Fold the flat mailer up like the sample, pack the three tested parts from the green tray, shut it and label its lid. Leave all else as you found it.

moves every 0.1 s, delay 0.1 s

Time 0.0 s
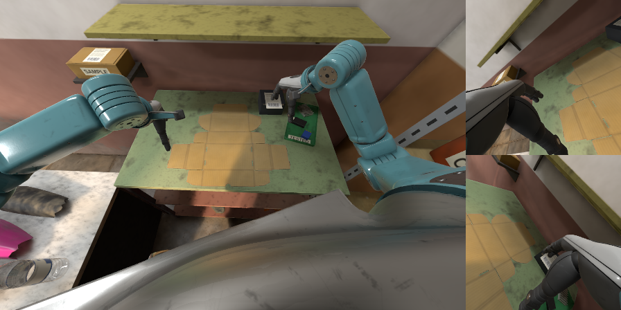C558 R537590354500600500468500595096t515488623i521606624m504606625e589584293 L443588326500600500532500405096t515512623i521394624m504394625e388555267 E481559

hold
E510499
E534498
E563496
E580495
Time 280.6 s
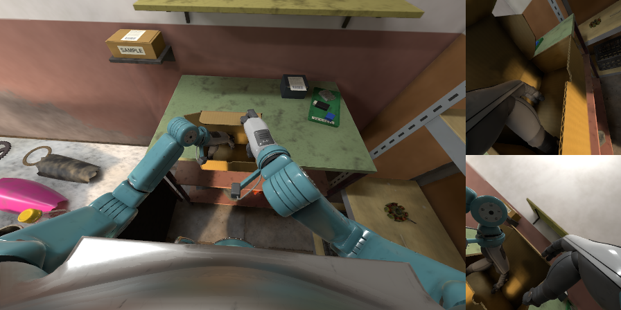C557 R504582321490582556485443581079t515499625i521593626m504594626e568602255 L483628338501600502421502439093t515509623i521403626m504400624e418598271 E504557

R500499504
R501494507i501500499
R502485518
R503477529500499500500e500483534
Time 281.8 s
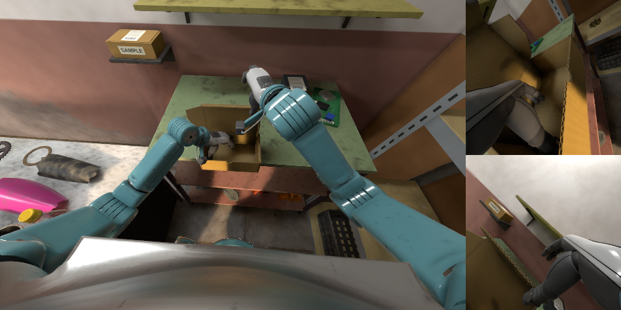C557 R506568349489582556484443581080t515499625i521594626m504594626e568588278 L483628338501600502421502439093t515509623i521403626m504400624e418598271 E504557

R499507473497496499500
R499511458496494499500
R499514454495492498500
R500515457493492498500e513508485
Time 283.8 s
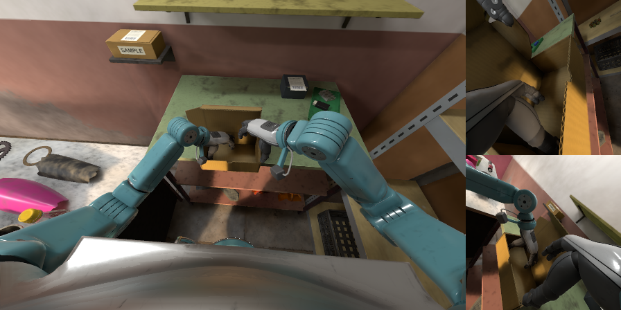C557 R509592319488598515441481578084t515497624i521596625m504596625e584589268 L483628338501600502421502439093t515509623i521403626m504400624e418598271 E504557

L500497499
L501489499
L502476496
L502466492t499500500i500499500
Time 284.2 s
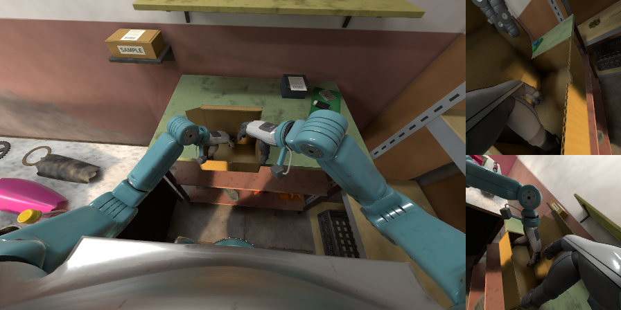C557 R509594319490599513439483577087t515496625i522598626m504598625e584589268 L483625337501600501421501439087t515504624i521403626m504402625e418598272 E504557

L501461491t500501500
L498461492499499499500
L488470488497498498500
R500501500 L479482483496496496500
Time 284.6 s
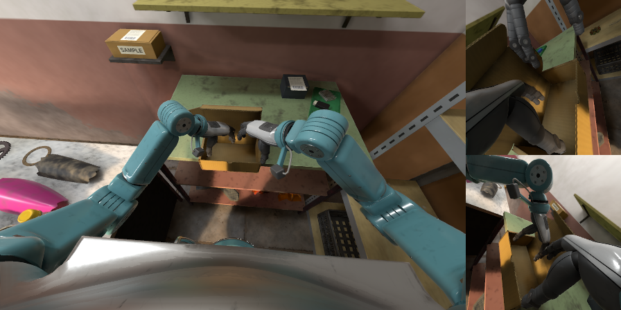C557 R509594319490599513439483577087t515496625i522598626m504598625e584589268 L483610334501600501421502438088t515505624i521402626m504402625e418596275 E504557

R497504502501499499500 L474491488495493492500
R493508507502498497500 L473495496493491489500
R485516516505497493500 L474497503493490488500
R480523524506495490500 L475497506493489487500
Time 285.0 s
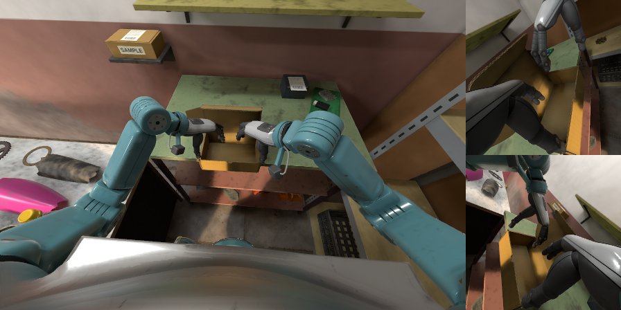C557 R507595320491599515437483576087t515496625i522598626m504598625e583589269 L473605329512599494428505431088t515505624i521402626m504402625e410596270 E504557

R482523527505495492500 L475498507493489486500
R489521527502496495500 L476497507494489486500e495505484
R495525519497498498500 L476497507494489487500
R498531510492499500500 L476498506494489487500
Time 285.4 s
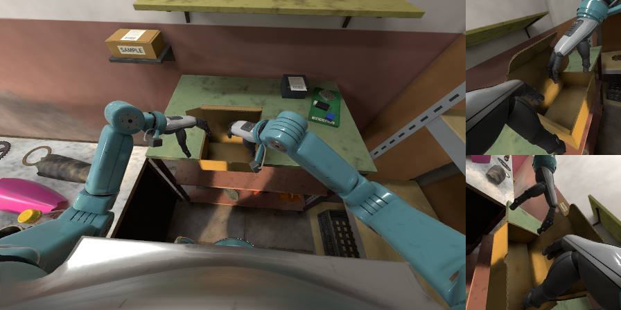C557 R501606332502598520430487571087t515496625i522598626m504598625e576588274 L463603331536593488443512418088t515505624i521402626m504402625e406598261 E504557

R500537504489500501500 L475499506494489486500
R500539504488500501500 L475499506493489486500
R501536504490500501500 L476499506493489487500
R501530503493500501500 L476499507494488487500
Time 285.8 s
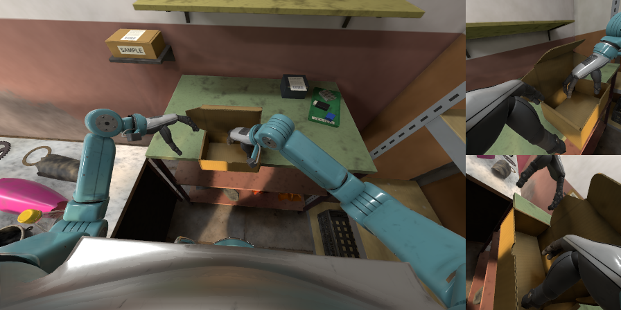C557 R500619334501600506430496572087t515496625i522598626m504598625e574590273 L454602334554583487458513410088t515505624i521402626m504402625e404599257 E504557

R502522500 L476499507494488487500
R502516498 L477499508494489487500
R502513498 L480499512494490487500
R503515498 L484499520494491488500
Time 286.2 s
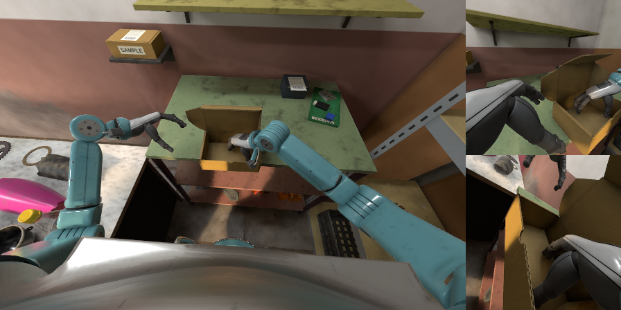C557 R501628334499600501430499572087t515496625i521598626m504598624e573591272 L444600337571570491476511403088t515505624i521402626m504402625e404600254 E504557

R503516498t501500500 L492499535495492490500
L499498547496492492500e512494535
Rt501501500m501502502 L504498552496493493500e515490540
L507498553497493493500
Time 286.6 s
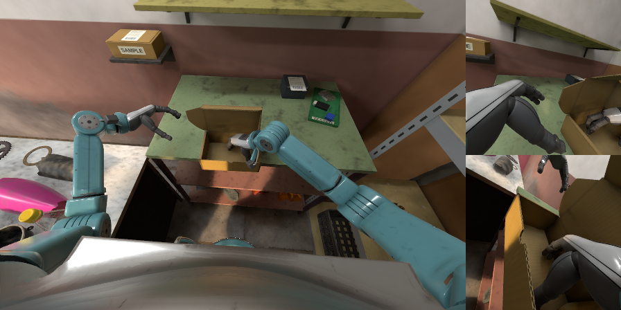C557 R500628335499600501430499572088t515494624i521598626m504597624e573591272 L441599353583556496491506401088t515505624i521402626m504402625e409597267 E504557

Rt501502500m500503502 L510497551497493493500
L512498546497494494500
Rm500504502 L509499532498496496500
Rt501503501 L505500518499498498500
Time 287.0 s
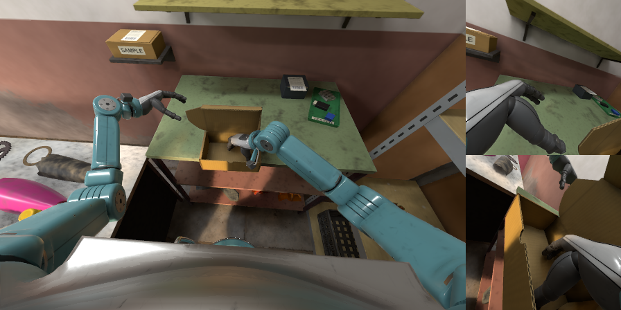C557 R500628335499600502430498572088t515494624i521598626m504597625e573591272 L445597373588547500500501400088t515505624i521402626m504402625e414591281 E504557

Rm500505502 L502500508
hold
Rt501503501
Rm500506502
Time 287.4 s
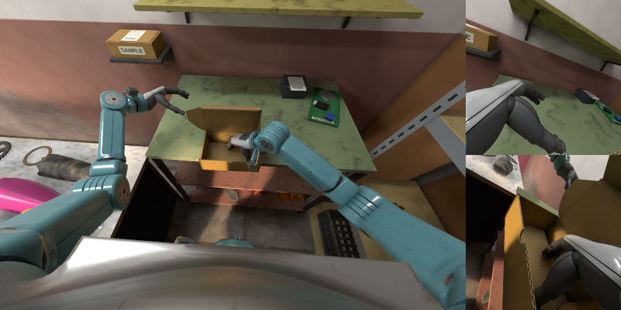C557 R501628335499600502430498572088t515495624i521598626m504597625e573591272 L446597376589546501501501400088t515505624i521402626m504402625e415590282 E504557

Rt501504501m500506501
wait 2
Rm500507501 L500502503
hold
L500501502
hold
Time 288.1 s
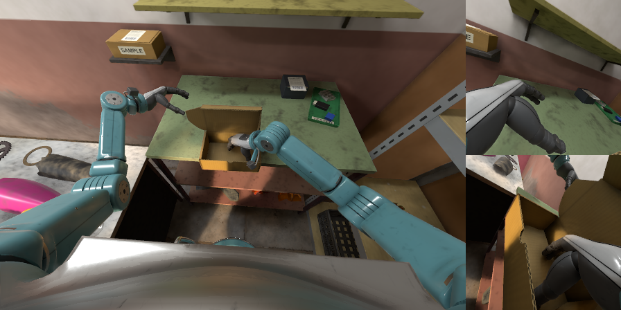C557 R501628335499600502430498572087t515495624i521598626m504597626e573591272 L446597376589546501501501400088t515505624i521402626m504402625e415590282 E504557

hold
Rm500508501
Re491511489
Rt501504501e483517483
Rm499508500e479518481
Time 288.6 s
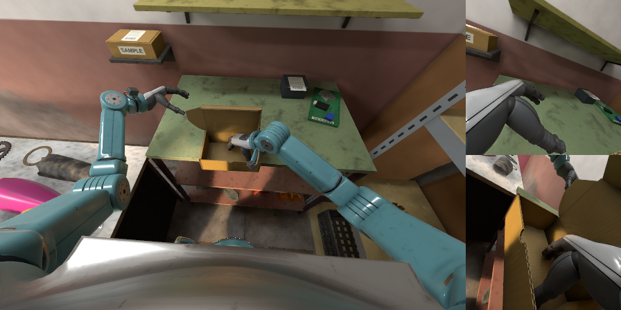C557 R501628335499600502430498572087t515495624i521598626m505597626e570594269 L446597376589546501501501400088t515505624i521402626m504402625e415590282 E504557

Re482514484
Rm499508500
hold
Rt501503500m499508500
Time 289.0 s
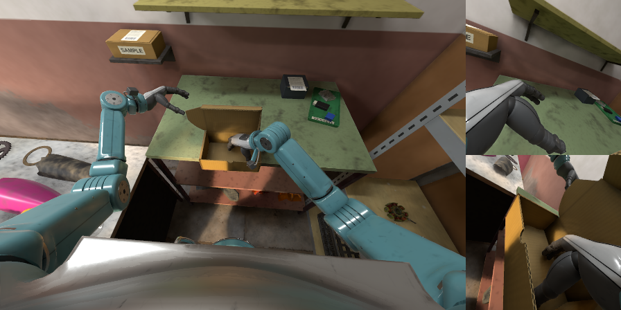C557 R501628335499600502430498572087t515496624i521598626m504598625e565597266 L446597376589546501501501400088t515505624i521402626m504402625e415590282 E504557

hold
Rm499508500
L501501501t500495500i500504500m500505500
L503501500
L508502498t500495500i500504500m500505500
Rm500508501 L516502493500499500500t500495500i500504500m500505500
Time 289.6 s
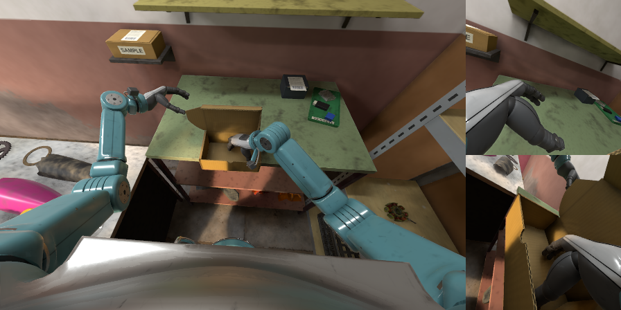C557 R501628335499600502430498572087t515496624i521598626m504598625e565597266 L447597376589546501501501400080t515501624i521406626m504406625e415591282 E504557

L522502486t500495500i500504500m500505500
Rm500509501 L521502477t500495500i500504500m500505500
L517503470t500495500i500504500m500505500
L511505465t500495500i500504500m500505500
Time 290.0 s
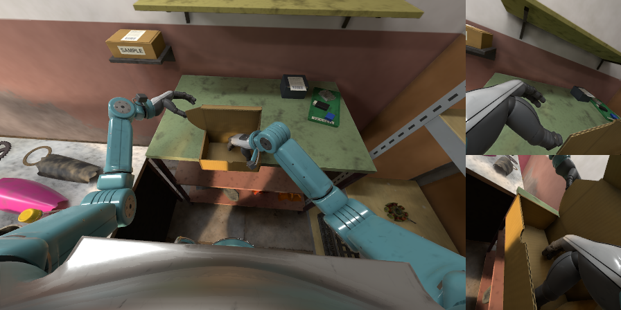C557 R501628335499600502430498572087t515496624i521598626m504598625e565597266 L456597366588547503502502400067t515494624i521411626m504413625e418598272 E504557

L510505466t500496500i500504500m500505500
Rt502503501 L513504471t500496500i500504500m500505500e498511472
L519502479t499497500i500504500m500505500e496507479
L523500486t499498500i500504500m500505500e499504487
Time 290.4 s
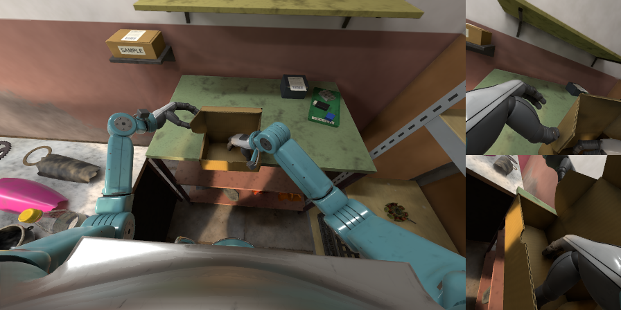C557 R501628335499600502430498572089t515495624i521598626m504601625e565597266 L460598354588546503502501400053t516485624i521415626m504418625e419602262 E504557

Rm499504500 L525498493t500498500i500504500m500505500e500502494
Rt501504501i500499500m500502500 L525498499t501498500i500505500m500505500e500500500
R503516497t501508502i499496501m500497501 L523499502t501497500i500505500m500505500e503500503
Rt501513502i499493501m500495501 L518499504i500505500m500505500e504499505
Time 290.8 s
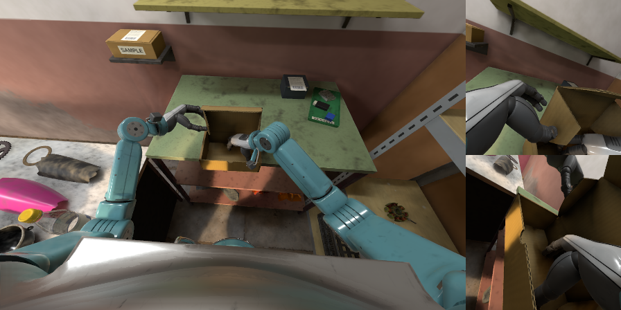C557 R501628335500600501430499572091t515495624i521597626m504604625e565597266 L470597351589546502502501400044t514481624i521421626m504424625e418603259 E504557

Rt501516502i499492501m500493501 L514500505t501497500i500506500m500505500e501498505
Rt501519501i500491501m501492501 L509501504t502503501i500506500m500505500e497498504
Ri500491501 L505501503i500506500m500505500e496499502
Li500506500m500505500e498499501
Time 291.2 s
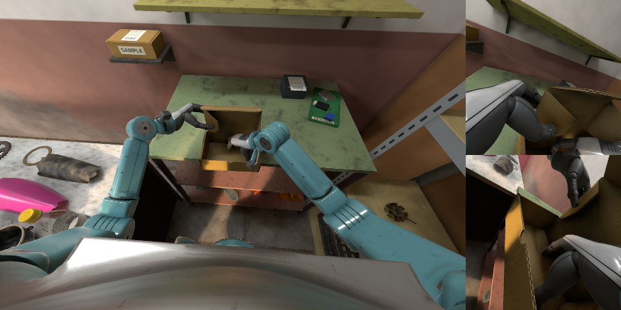C557 R501628335499600501430499572086t514497625i521594626m504602625e565597266 L475597352589546502502501400035t514480624i521429626m504431625e418603261 E504557

Rt501514502i500494501 L502502502i501506500m500505500
Rt501508501i500497500m500497500 Li501506500m500505500
Rt501504501i501500500 L503502501i500506500m500505500
Rt501501500i500501499m500499500 L503501502t501501500i500506500m500505500
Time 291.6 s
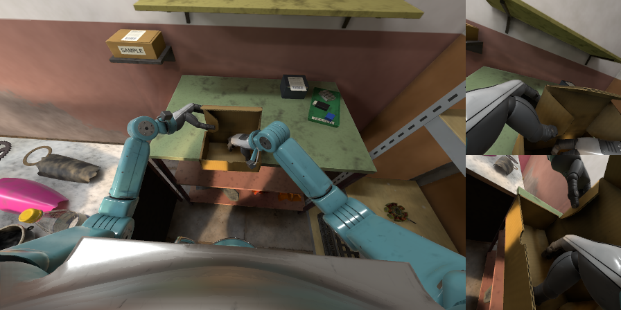C557 R501628335500600501430499572081t514500625i521593626m504599625e565597267 L476597352589546502502501400031t514481625i521435626m504437625e418603261 E504557

Rt501500500i500502500m500500501 L503501502i500506500m500505500
Rt501499500i500503500 L503501502i500506500m500505500
Rt501499500i500504500 L503501501i500506500m500505500
Rt501498500 L503501501i500507500m500500499
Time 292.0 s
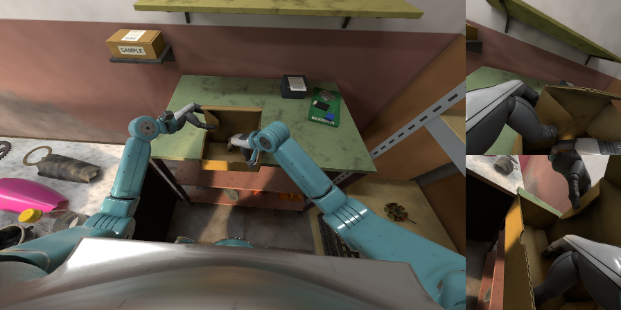C557 R501628335499600501430499572083t514499625i521595626m504598625e565597266 L477597352589546502502501400024t514482624i521443626m504443626e418603261 E504557

L503502501t501497500m500501500
L504502501t502489499i499505498m500503499
Rt501499500i500501500 Lt502480496i499510495m500506498
Lt503475493i499514492m500508496
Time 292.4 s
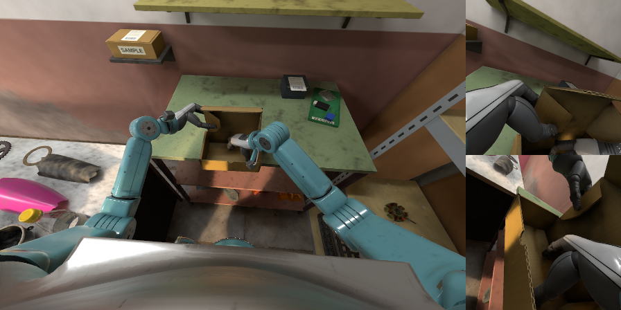C557 R500628335500600501430499572084t514498625i521596626m504598625e565597266 L477597352589546502502501400017t514477624i521446626m504444625e419603261 E504557

Lt502480494i499514493
Lt501486496i498515494m501509497
Rm499502500
Lt500486496
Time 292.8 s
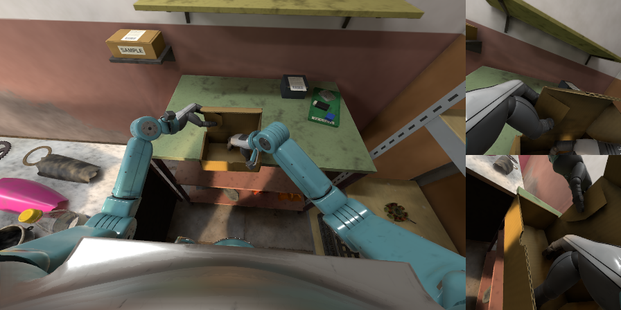C557 R500628335500600502430499572085t514497625i521597626m505598625e565597266 L477598352589546502502501400003t516468623i523451624m505449624e419603261 E504557

L502500500t500484495
Lm500506497
L502501501498500500500
L501501503495501500500
L501501507490501500500
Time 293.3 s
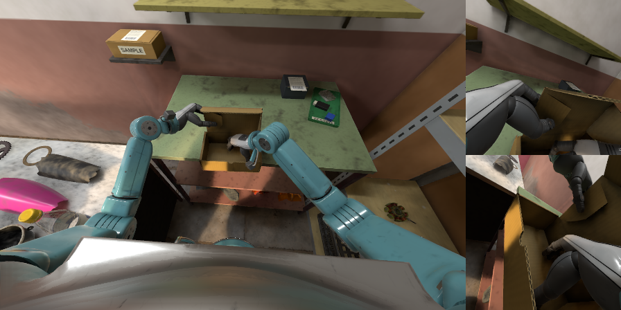C557 R500628335500600502430499572085t513497625i521597626m505598624e565597266 L477598353589546502502499400003t516469623i524452624m505450624e419602262 E504557

L500501510485501500500
L500502512482500501500
L500502513480500501500
L501503514480500502500t501482494i496510495
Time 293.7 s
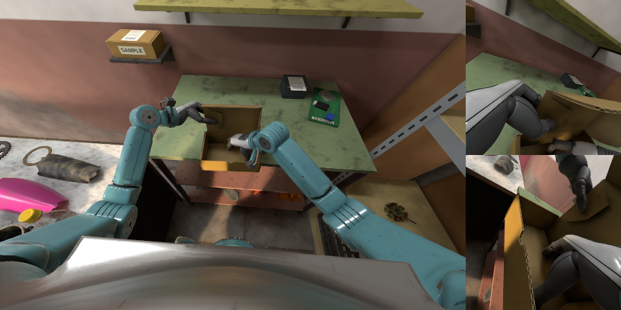C557 R500628335500600501430499571085t514497625i521597626m505598624e565597267 L477598356588546490501477403003t515470623i524453624m505450624e419598272 E504557

L501504513481500502500
L500504511484500501500
L500504508489500501500
L500502503498500501500
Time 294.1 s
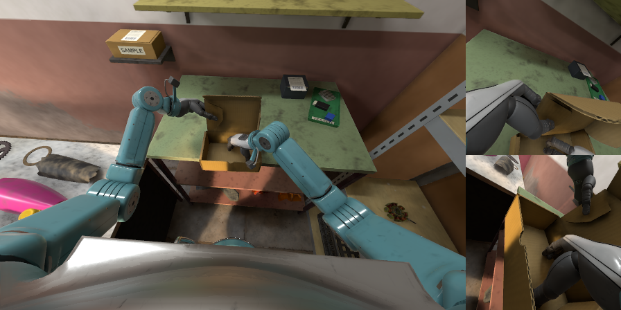C557 R500628335500600501430499571085t514497625i521597626m505598624e565597267 L477599360588543478501453412004t514470623i521453624m505450624e421592282 E504557

L500500497507499500500
R504514498 L499499493514499499500
R504511499e506500499 L499498491517500499500
R503506500e508497503 L499499490519500499500
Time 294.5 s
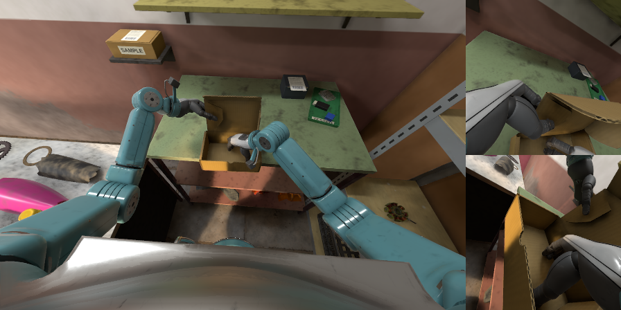C557 R500628335500600501430499571085t514497625i521597626m505598624e565597267 L477599358588545483502461408004t514470623i521453624m505450624e420595278 E504557

R502499501e507496505 L499499491518500499500
R501489500501500500500e505496504 L499500493514500499500
R500477500505500500500 L499500495509500499500
R500465498510500499500t500498499i500501499m500499500
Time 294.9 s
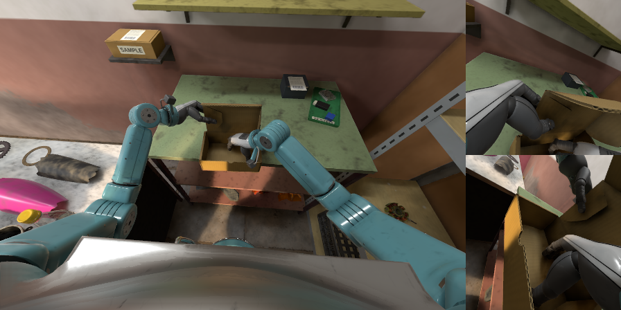C557 R501626334500600501430500571086t515497625i521597626m504600625e567595268 L477597355588547494501485401003t515470623i521453624m505450624e418600268 E504557

R501459495512500499500
R500457493512500499500t500499500
R501461490509500499500
R505473480502500500500
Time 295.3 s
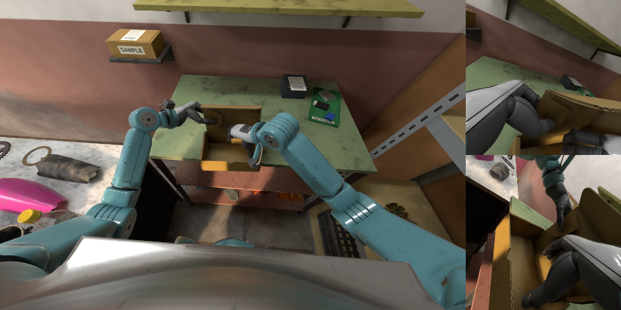C557 R501609333501599517430489570088t515496624i521598625m504599625e570594269 L477598354589546496501488401003t515470623i521453624m505450624e418600266 E504557

R511486471495501501500 L502501501
R519497470489502503500 L507501506
R526502475486504506500 L513500512
R532504483485507509500 L519500519
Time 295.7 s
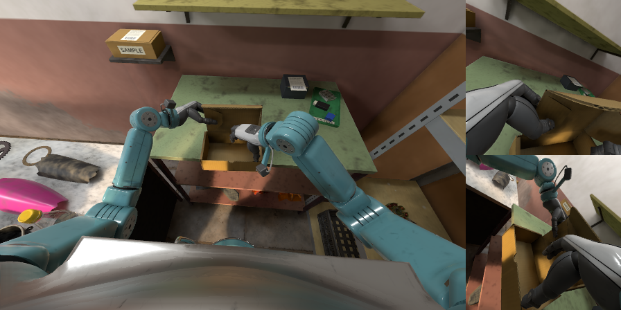C557 R505602322499599513431490572088t515496625i521598625m504599625e574595266 L478598355589546496501488401003t515470623i521453624m505450624e419600267 E504557

R535504490486509510500 L524500523e507489523
R536503494487509510500 L525499524500501500500e503486526
R536503499488509508500 L524499524e503484526
R538501510493508504500 L522499522e504484523
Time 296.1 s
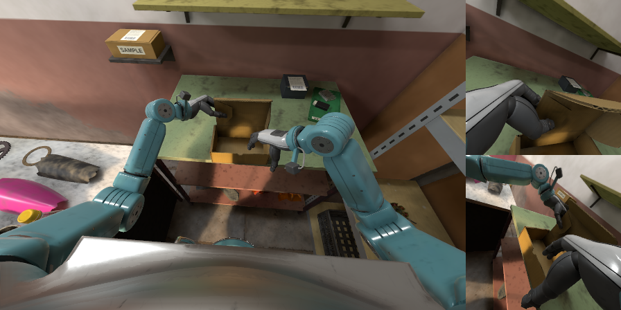C557 R519603316485599493441497580088t515496625i521598625m504599625e583596257 L487597364589546495500488401003t515470623i521453624m505450624e423596276 E504557

R539499521498506499500 L518500518t502481494i498509496e503486519
R540497529502505495500 L511500511e503492511
R540496534504504492500 L504500505t502478493i498513495m500509497e502497504
R540495536505504491500
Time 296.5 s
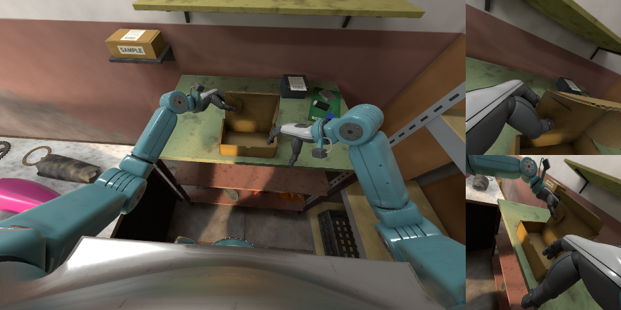C557 R538602325485598491450500586088t515496625i521598625m504599625e592590258 L495597371589546494500488401003t514469623i520452624m505450624e424590285 E504557

R540495535505504492500 Lt502479493i498515493
R539496534504504492500 Li496512494
R535496530504504493500
R523497521503503495500
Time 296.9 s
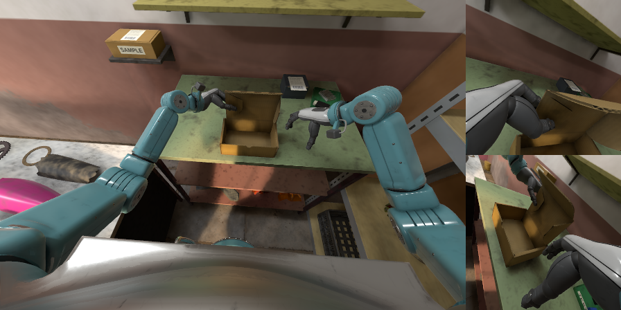C557 R553601339495600497454501589088t515496625i521598625m504599625e595586262 L495597371589546495500488401003t515470624i523454624m506451625e424590285 E504557

R512499511502501497500
R505500504
hold
hold
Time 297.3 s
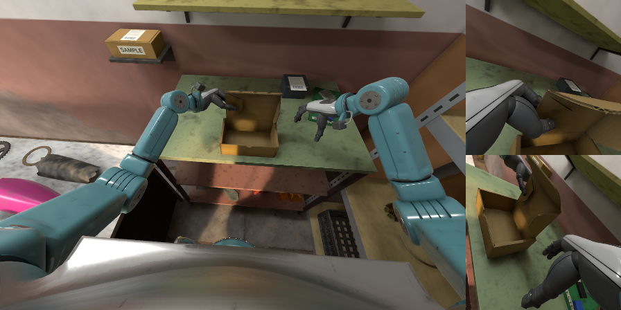C557 R560600345500600499456500590088t515496625i521598625m504599625e596583265 L495597371589546495500488401003t515470624i525454624m506451625e424590285 E504557

hold
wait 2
R499500498 L500499499
Lt502477492
L500500499
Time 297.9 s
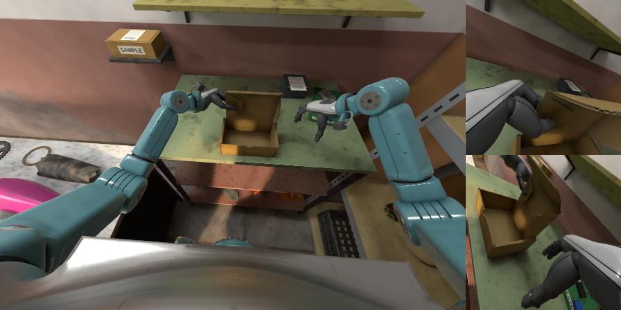C557 R560600344500600500456500590088t515496625i521598625m504599625e596583264 L495597371589546495500488401003t515470624i525454624m506451625e424590285 E504557

R500500500
hold
B501499501
B504496509
B509491523
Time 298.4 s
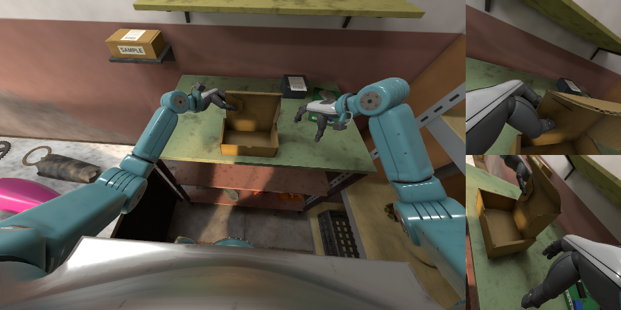C557 R560600344500600500456500590088t515496625i521598625m504599625e597583264 L495597371589546495500488401003t515470624i525454624m506451625e424590285 E504557

B516485538
B522480550
Lt503476492m499509495 B526476560
B529474567
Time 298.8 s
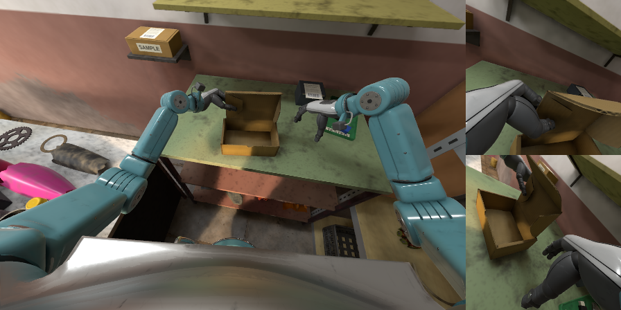C557 R560600344500600500456500590088t515496625i521598625m504599625e596583264 L495597371589546495500488401003t515470624i525454624m505451625e424590284 E504557

B531473570
B531474570
B529475566
B526477559
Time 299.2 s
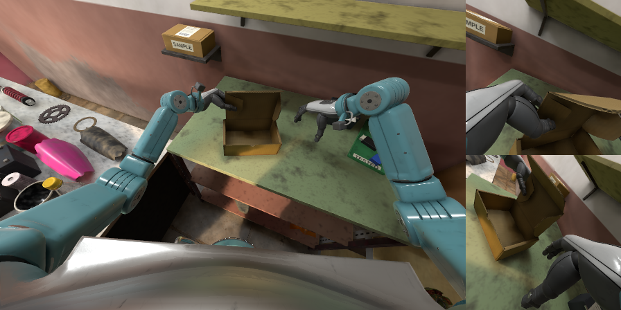C557 R560600344500600499456501590088t515496625i521598625m504599625e596583264 L495597371589546495500488401003t515471624i524455624m502453624e424590284 E504557

B521481549
B515486536
B508492521
hold
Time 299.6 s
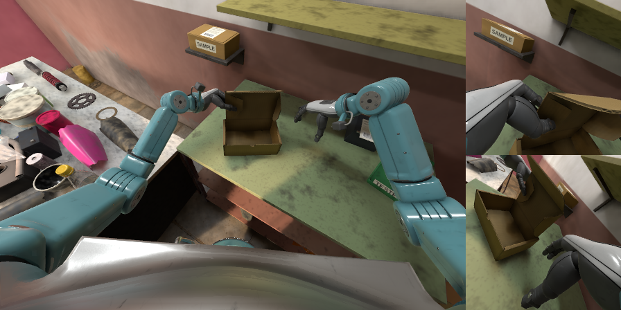C557 R560600344500600499456501590088t515496625i521598625m504599625e596583263 L495597371589546494500488401003t515471624i524455624m502453624e424590284 E504557

Lt503475491i495512494m503508495
hold
hold
Lt502475491i499511495m498505498
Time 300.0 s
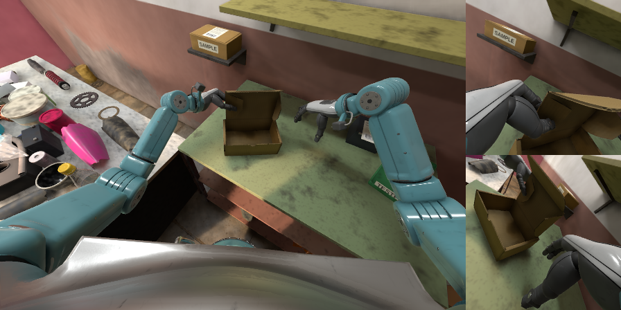C557 R560600344500600500456500590088t515496625i521598625m504599625e596583264 L495597371589546495500488401003t515471624i520454624m508453624e424590284 E504557

Li500510496m497504498
hold
Lt503476491m500507496
Li496512494m500509495
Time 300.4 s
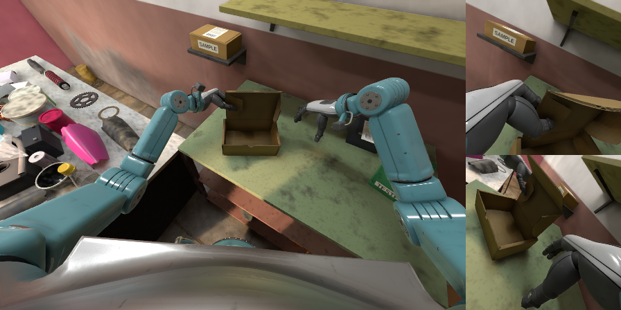C557 R560600344500600500456500590088t515496625i521598625m504599625e596583264 L495597371589546495500488401003t515470624i524454624m504451625e424590284 E504557

hold
Ri500497501m500498501 Lt502479493i495512494m500508495
R502500499t500506500i500492501m500493501 L500500499t502489497i499504498m502503498
R505500496500500499500t500511500i500488500m500488500 Lt501499500i502499501m502499501
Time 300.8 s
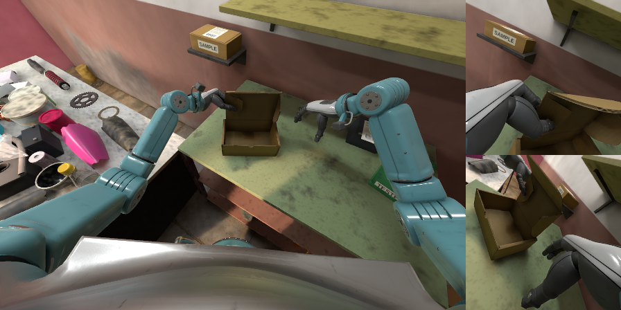C557 R560600344500600500456500590086t515496625i521597625m504598625e596583264 L495597371589546495500488401003t514471624i522454624m503452624e424590284 E504557

R514502489501500498500t500510500m500489500 L498500496499499500500t501500500i502499501m501498501
R525503481502500496500t500504500i500499500m500499500 L497499492499498501500t501501500i502499501m501498500
R533504475503500495500t500498500i500499500m500499500 L494499490499498501500t500501500i501499501m500497500
R536504473503501494500t500500499 L491499491t500503500i501496501m500495500
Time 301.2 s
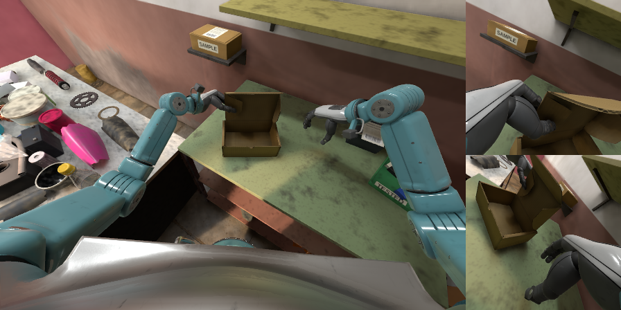C557 R568601338504600502456500590068t515506625i521588626m504589626e601583259 L494597369588547496502487401008t515473624i524452625m504449625e423591283 E504557

R537504472503501494500t501514499i500489499m500493499 L487499493500499500500t500507500i500484500m501488500
R537504472502500494500t502529497i500481498m500489498 L484499496t501512499i499475499m501481499
R537504472502500494500t500499500i501502500m500499500 L482499497t501517499i495466494m500479500
R537505472502500494500t499490501m500504501e515488459 L480498498t501518499i497475498m499482500
